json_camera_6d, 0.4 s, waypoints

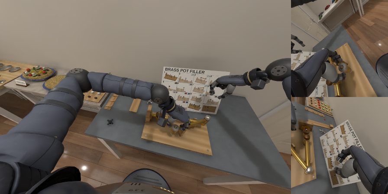R 375 -12 512, 0 68 73, -59 -59 55, 22, tips 15 29 124, 23 66 126, 7 65 125, -10 40 66, -22 39 60. L 152 146 485, 0 68 73, -99 -12 11, 41, tips 15 -19 124, 24 -75 125, 6 -75 125, -10 -40 66, -21 -39 60. Base. Camera 610, 0 -68 -73
{"right": {"position": [0.375, -0.012, 0.512], "rotation": [-0.809, 0.432, -0.399, -0.588, -0.594, 0.549], "gripper": 0.022, "thumb": [0.015, 0.029, 0.124], "index": [0.023, 0.066, 0.126], "middle": [0.007, 0.065, 0.125], "ring": [-0.010, 0.040, 0.066], "little": [-0.022, 0.039, 0.060]}, "left": {"position": [0.152, 0.146, 0.485], "rotation": [-0.168, 0.721, -0.673, -0.986, -0.123, 0.114], "gripper": 0.041, "thumb": [0.015, -0.019, 0.124], "index": [0.024, -0.075, 0.125], "middle": [0.006, -0.075, 0.125], "ring": [-0.010, -0.040, 0.066], "little": [-0.021, -0.039, 0.060]}, "base": [0.000, 0.000, 0.000]}

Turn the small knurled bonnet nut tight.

{"right": {"position": [0.375, -0.012, 0.512], "rotation": [-0.809, 0.432, -0.399, -0.588, -0.594, 0.549], "gripper": 0.022, "thumb": [0.015, 0.028, 0.124], "index": [0.023, 0.066, 0.126], "middle": [0.007, 0.066, 0.125], "ring": [-0.010, 0.040, 0.066], "little": [-0.022, 0.039, 0.060]}, "left": {"position": [0.152, 0.154, 0.495], "rotation": [-0.168, 0.721, -0.672, -0.986, -0.123, 0.115], "gripper": 0.041, "thumb": [0.015, -0.019, 0.124], "index": [0.024, -0.075, 0.125], "middle": [0.006, -0.075, 0.125], "ring": [-0.010, -0.041, 0.066], "little": [-0.021, -0.039, 0.060]}, "base": [0.000, 0.000, 0.001]}
